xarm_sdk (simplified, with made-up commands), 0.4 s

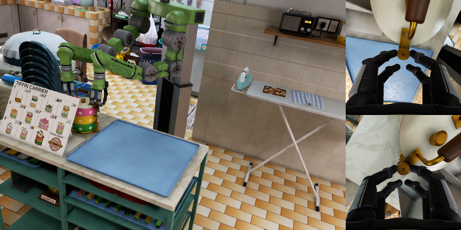R 651 19 1008, 0 0 -100, 15 99 0, 22, tips 18 -18 147, 18 20 146, -18 10 144, -18 -10 144. L 532 181 1008, 0 0 -100, -76 -65 0, 24, tips 18 20 147, 18 -20 146, -18 -14 146, -18 15 146. Base. Camera 1157 1605 1761, -56 -69 -46, -81 58 11
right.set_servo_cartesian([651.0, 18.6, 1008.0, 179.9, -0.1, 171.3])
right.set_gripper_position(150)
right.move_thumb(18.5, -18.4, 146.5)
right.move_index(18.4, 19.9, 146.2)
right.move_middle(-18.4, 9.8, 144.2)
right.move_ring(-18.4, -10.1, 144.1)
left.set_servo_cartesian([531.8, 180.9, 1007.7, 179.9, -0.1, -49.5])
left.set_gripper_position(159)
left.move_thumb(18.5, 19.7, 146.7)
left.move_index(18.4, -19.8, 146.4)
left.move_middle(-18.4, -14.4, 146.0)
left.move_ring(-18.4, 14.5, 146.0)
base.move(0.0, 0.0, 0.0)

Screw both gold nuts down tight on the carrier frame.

right.set_servo_cartesian([645.3, 7.3, 1007.6, 180.0, 0.1, 129.5])
right.set_gripper_position(40)
right.move_thumb(18.4, -3.4, 140.5)
right.move_index(18.4, -1.6, 137.7)
right.move_middle(-18.4, -4.7, 137.6)
right.move_ring(-18.4, 4.5, 137.5)
left.set_servo_cartesian([544.3, 185.3, 1007.3, 179.7, -0.1, -92.7])
left.set_gripper_position(38)
left.move_thumb(18.5, 4.9, 140.1)
left.move_index(18.4, 3.3, 137.2)
left.move_middle(-18.4, 6.1, 137.2)
left.move_ring(-18.4, -5.6, 137.3)
base.move(0.1, 0.0, 0.0)
